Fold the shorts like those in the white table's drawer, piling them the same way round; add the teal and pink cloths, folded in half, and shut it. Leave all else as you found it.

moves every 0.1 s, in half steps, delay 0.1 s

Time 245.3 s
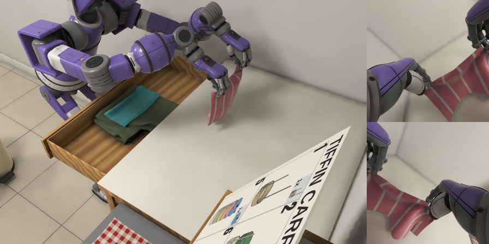C543 R524687486514599491583483448000t517546621i521560625m503559624r487555622e428656474 L546687523515598491416517552000t514447619i522445625m503445624r488448622e498692594

Lt504486492i496514494
Lr500501500
Lt501510506i498501502m500502502r500505500
Lt501511506r500501500
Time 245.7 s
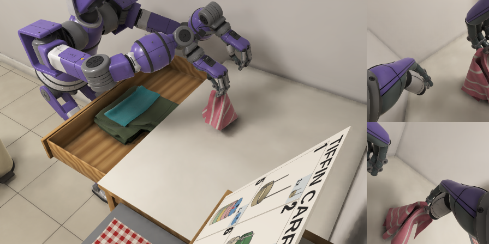C543 R524687487514599491583483448000t517546621i521560625m503559624r487555622e428656474 L546687523515598491417517552000t514446619i522447624m503446624r488448622e498692594

Li500504500m501503501
Lt502499500i499509497m501502499
Lt503493497i498512496m501503498
Lt504486493i497516493m501506496
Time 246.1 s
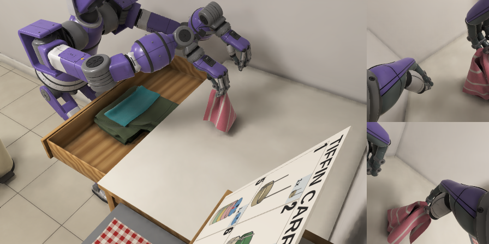C543 R524687487514599491583483448000t517546621i521560625m503559624r487555622e428656474 L546687523515598491416517552000t514450622i522446627m504448626r488450622e498692594

Lt504484492i497517493
hold
Lt506480489i500520491m500509495
Lt506481490i502520491m501509495
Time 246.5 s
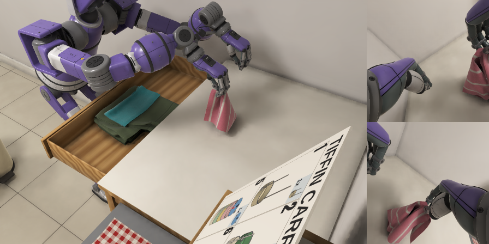C543 R524687487514599491583483448000t517546621i521560625m503559624r487555622e428656474 L546687523515598491416517552000t512449622i518446626m504447626r488449622e498692594

hold
Lt506480489
Lt507478488i500517492m501510495
hold
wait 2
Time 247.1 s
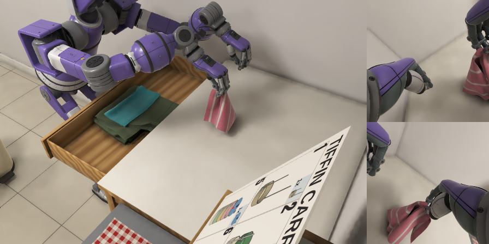C543 R524687487514599491583483448000t517546621i521560625m503559624r487555622e428656474 L546687523515598491416517552000t512448621i520450625m504446626r488449622e498692594

hold
R500482500497500502500 L501498502495500503500t506480489
R498464501492500506500 L501496502490502507500t505488494i499511495m500507496r500499500e500500510
R498454501490502507500 L500496503487502509500t503506501i500495501m500499499r500493500
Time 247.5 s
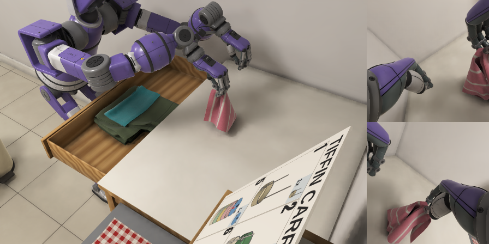C543 R524686487514599490584483448000t517546621i521560625m503559624r487555622e428656474 L547687523514598490416517552000t512448621i521450625m504446626r488449622e498692594

R496458501489502508500 L500498503486502512500t503512503i500496500m500500499r500496500
R496464501490502510500 L498500501486502512500t503518504i500493500m500494500r500492500
R494470499490502510500 L498500501487502509500t502512503i500498499m500499500r500499500
R492472499490502510500 L496504501485502510500t502513502i500493500m500494500r500494500
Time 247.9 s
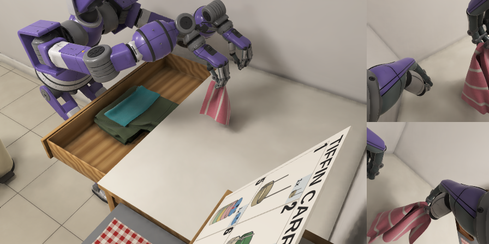C543 R523677487508598483584484448000t517546621i521560625m503559624r487555622e430649478 L546686523506598480416516552000t513455622i521445625m504444625r488444622e498693595

R487476495489502508500 L493506500485500513500t500504500i500497500m500498500r500498500
R482478488487502509500 L489510495483502514500t500508500i500492500m500493500r500493500
R479482483487502509500 L487514492482502513500t500503500i500498500m500498500r500498500
R475482481487502509500 L483518490482502513500t500507500i500493500m500493500r500493500
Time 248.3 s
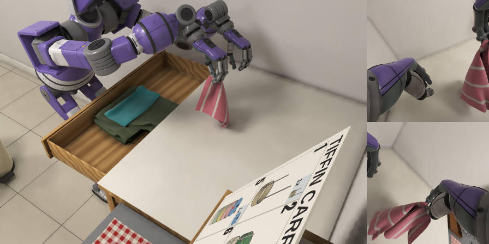C543 R521673486502597476584485448000t517546621i521560625m503559624r487555622e431645480 L545687523499596471415514551011t515466624i521440625m504440625r487440622e496696597

R472486481488500511500 L480522489482500513500t500503500i500498500m500497500r500497500
R471488479488500511500 L479520488482500513500t500508500i500493500m500492500r500492500
R471492476488502511500e486486490 L480522485482502513500t500502500i500498500m500498500r500498500
R471494476487502509500e485486489 L477520482483502514500t501507500i500493500m500494500r500494500
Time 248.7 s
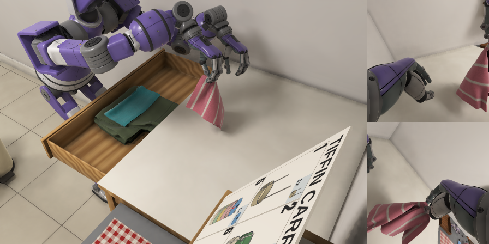C543 R514669481494594466585487449000t517546621i521560625m503559624r487555622e429643479 L540691519489590457414513550024t514473624i521434625m504433625r487433622e493703598

R471498476487502509500e485486489 L476520480480502514500t501503500i500497500m500498500r500498500
R470498475489502508500e482490485 L473518475480502514500t500508500i500492500m500493500r500493500
R469500473489502508500 L472520473480502514500t500502500i500498500m500498500r500498500
R467498470489502508500 L467520467480500514500t500507500i500494500m500493500r500493500
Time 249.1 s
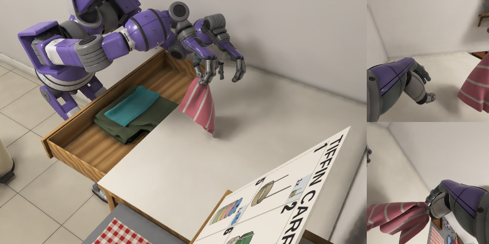C543 R508668475488590458585487449000t517546621i521560625m503559624r487555622e425640476 L535695515480582446414512549036t515479624i521427625m504428625r487427622e489709597

R467498470490500510500t502519490 L466520465480500514500t500502500i500498500m500498500r500498500
R465500468488500511500 L463522460480502514500t500507500i500493500m500493500r500493500
R465500468489502508500 L464520462482502513500t500508500i500493500m501493500r500493500
R478500479493502505500 L474514474489500508500t500507500
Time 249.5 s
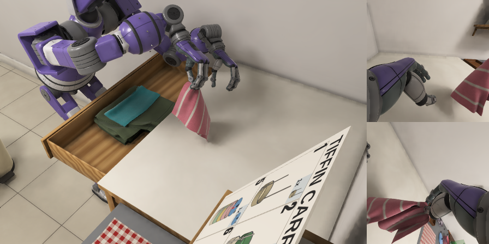C543 R501668469482585451586488450000t517546621i521560625m503559624r487555622e421639472 L528699507472571435413510549047t515484624i521422625m503422625r487422622e483716594

L489506491495500503500
Lm500499500
Li500499500
hold
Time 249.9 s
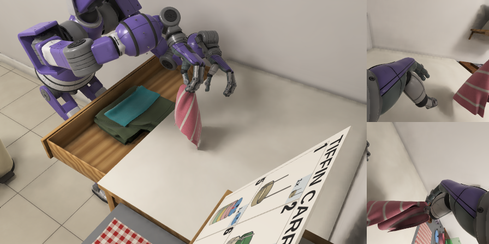C543 R498668466480583448585488449000t517546621i521560625m503559624r487555622e419639470 L524700504469566432413509548060t515491624i521416625m504416625r487416622e480719593

hold
hold
hold
hold
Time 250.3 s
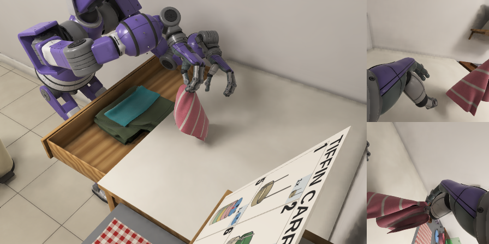C543 R498668466480583448585489449000t517546621i521560625m503559624r487555622e419639470 L524700504469566432413509548060t515491624i521416625m504416625r487416622e480719593

hold
hold
hold
hold
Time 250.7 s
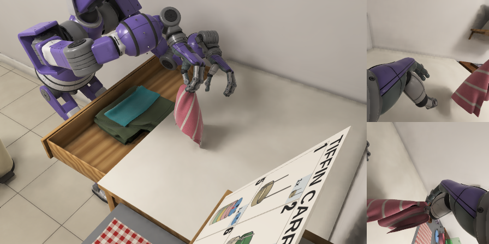C543 R498668466480583448585489449000t517546621i521560625m503559624r487555622e419639470 L524700504469566432413509548060t515491624i521416625m504416625r487416622e480719593

hold
hold
hold
hold
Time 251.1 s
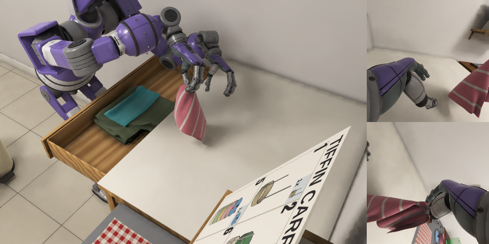C543 R498668466480583448585489449000t517546621i521560625m503559624r487555622e419639470 L524700504469566432413509548060t515491624i521416625m504416625r487416622e480719593

hold
hold
hold
hold
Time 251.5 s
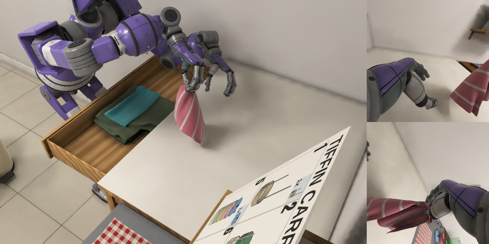C543 R498668466480583448585489449000t517546621i521560625m503559624r487555622e419639470 L524700504469566432413509548060t515491624i521416625m504416625r487416622e480719593

hold
hold
hold
hold
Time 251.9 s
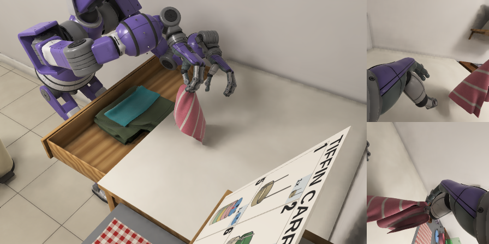C543 R498668466480583448585489449000t517546621i521560625m503559624r487555622e419639470 L524700504469566432413509548060t515491624i521416625m504416625r487416622e480719593

hold
hold
hold
hold
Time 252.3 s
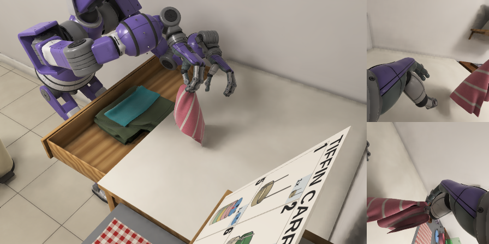C543 R498668466480583448585489449000t517546621i521560625m503559624r487555622e419639470 L524700504469566432413509548060t515491624i521416625m504416625r487416622e480719593

hold
hold
hold
hold
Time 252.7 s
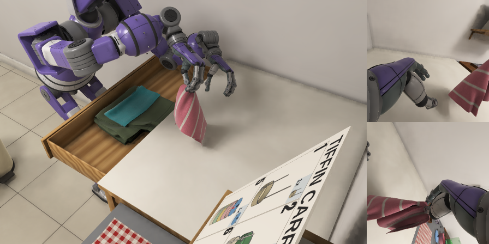C543 R498668466480583448585489449000t517546621i521560625m503559624r487555622e419639470 L524700504469566432413509548060t515491624i521416625m504416625r487416622e480719593

hold
hold
hold
hold
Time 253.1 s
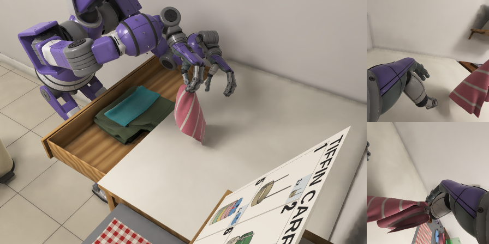C543 R498668466480583448585489449000t517546621i521560625m503559624r487555622e419639470 L524700504469566432413509548060t515491624i521416625m504416625r487416622e480719593

hold
hold
hold
hold
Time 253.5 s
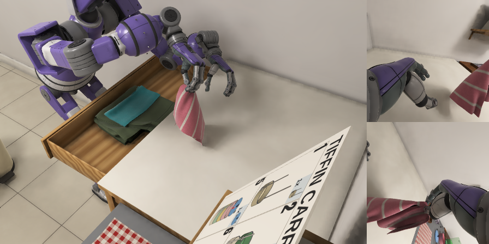C543 R498668466480583448585489449000t517546621i521560625m503559624r487555622e419639470 L524700504469566432413509548060t515491624i521416625m504416625r487416622e480719593

hold
hold
hold
hold
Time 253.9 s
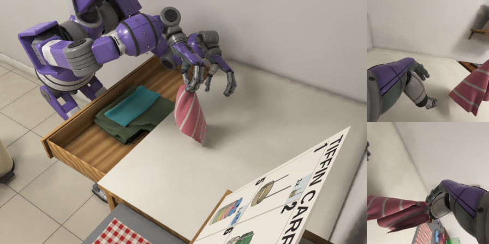C543 R498668466480583448585489449000t517546621i521560625m503559624r487555622e419639470 L524700504469566432413509548060t515491624i521416625m504416625r487416622e480719593

L486504488495498511500t500498500i500502500m500502500r500502500
L473508475489496520500t500494500i500503500m500501500r500504500
L464512469487496524500t500497500i500502500m500502500r500502500
L465512471488496525500t500496500i500502500r500505500e478516493
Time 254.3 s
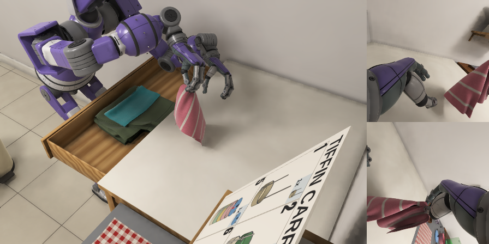C543 R498668466480583448585489449000t517546621i521560625m503559624r487555622e419639470 L521701501466562429412505547057t515489624i521417625m504417625r487417622e478721591

L466512472488496525500t501487499i500508500m500505500e481514497
L466510472487496524500t500496500i500505500r500505500e483514500
L462512470487496524500t500498500i500505500m500505500e484514501
L463512472488496525500t500498500i500503500m500502500r500504500e487512506
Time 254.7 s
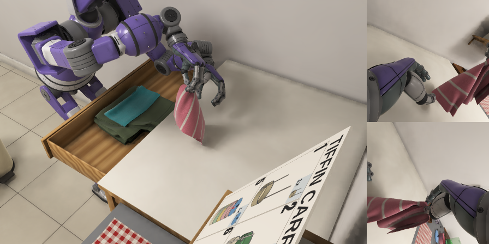C543 R498668466480583448585489449000t517546621i521560625m503559624r487555622e419639470 L513703494458547422411492544043t515480624i521424625m504422625r487423622e473724590

L463512472488496525500t501487498i500508499m500503499e489512508
L467512474489496522500t500498500i500502500m500504500e490510507
L480508482493498515500t500493499i500505499m500504499e493506505
L493502493t499506501i500498500m500502500
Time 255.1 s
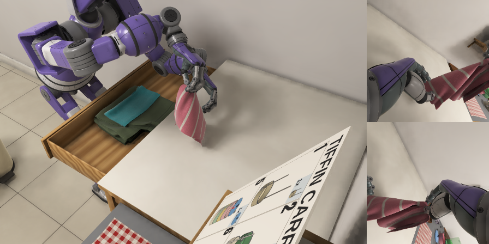C543 R498668466480583448585489449000t517546621i521560625m503559624r487555622e419639470 L505705489453533418412480543032t516475623i521429625m504426625r487426622e471726591

L499500498498500501500
Li500497501
hold
hold
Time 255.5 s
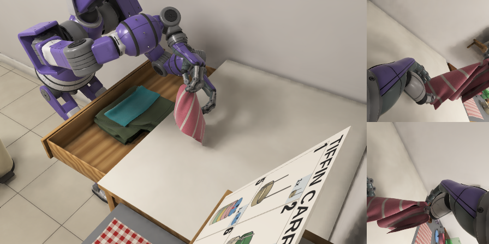C543 R498668466480583448585489449000t517546621i521560625m503559624r487555622e419639470 L505705488453531418412480543036t515479624i521427625m504427625r487426622e471727591

hold
hold
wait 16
L487500495e504498509
L476502490e506498513
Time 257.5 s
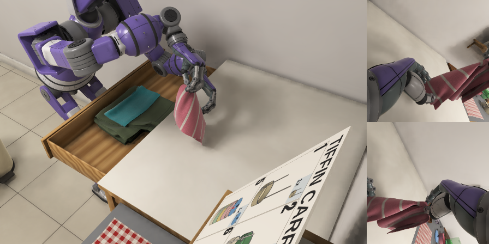C543 R498668466480583448585489449000t517546621i521560625m503559624r487555622e419639470 L505705488453532418412480543037t515479624i521427626m504427625r487426622e471727591

L474504484e502500503
L482506481e497500492
L484506477502500499500e499498491
L488508479e503496493
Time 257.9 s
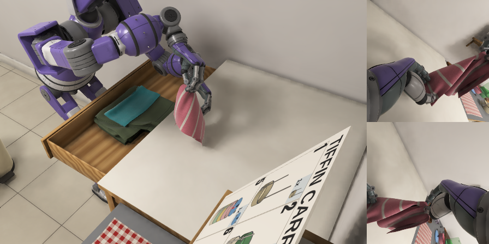C543 R498668466480583448585489449000t517546621i521560625m503559624r487555622e419639470 L500706485453532418412480543037t515479624i521427626m504427625r487426622e471727592

L488510479e505496497
L489508481e505496497
L489508481e500498493
L492510481
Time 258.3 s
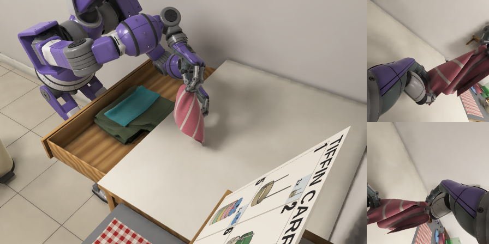C543 R498668466480583448585489449000t517546621i521560625m503559624r487555622e419639470 L498708480453533418412480543037t515479624i521427626m504427625r487426622e472726591

hold
L499502496
L500500500
hold
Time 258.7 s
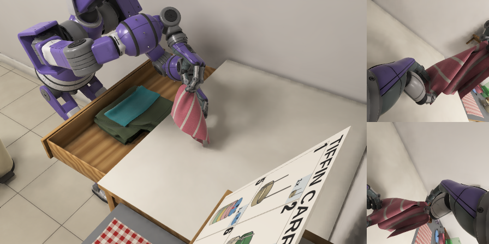C543 R498668466480583448585489449000t517546621i521560625m503559624r487555622e419639470 L497709478453532418412480543037t515479624i521427626m504427625r487426622e471726589

hold
hold
hold
hold
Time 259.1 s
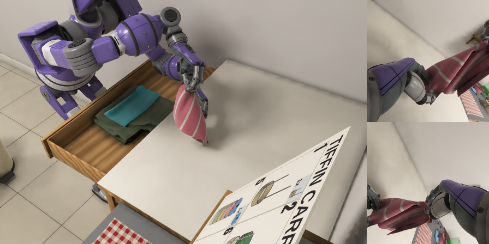C543 R498668466480583448585489449000t517546621i521560625m503559624r487555622e419639470 L497709478453532418412480543037t515479624i521427626m504427625r487426622e471726589

hold
hold
hold
hold
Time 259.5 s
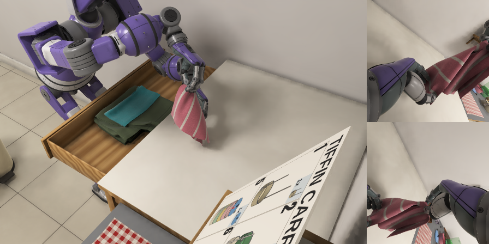C543 R498668466480583448585489449000t517546621i521560625m503559624r487555622e419639470 L497709478453532418412480543037t515479624i521427626m504427625r487426622e471726589

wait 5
L495502493i500501500r500501500e503498500
L492504489t500499501m500501501e504498499
L491506487t501496499i500503499r500506500e502498496
L492504489t501489499i500506499m500502500e498500494
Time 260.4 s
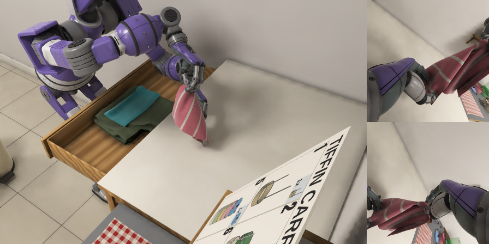C543 R498668466480583448585489449000t517546621i521560625m503559624r487555622e419639470 L496709477453533418412480543037t515479624i521428626m504427625r487427622e472725589

L493502490t502480495i500512497m500505498r500505500e500498497
L495502493t502475492i499515496m500508497r500503500e506496501
L497502495t502478492i499513497m500509498r500504500e506496501
L497504495i500509498m500507499r500504500
